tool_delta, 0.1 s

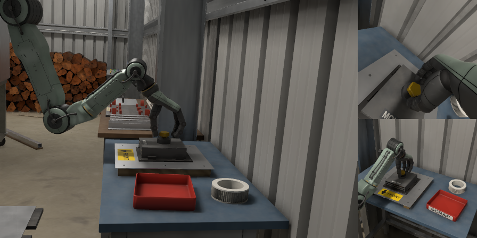R -29 311 1382, 0 100 0, 97 0 25, 50, tips 21 20 149, 27 89 150, 5 89 150, -16 89 145. Base. Camera 401, 1 18 98, 100 -7 0

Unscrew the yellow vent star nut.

R502494499500500500498t499503500i500500500m500500500 B500500500
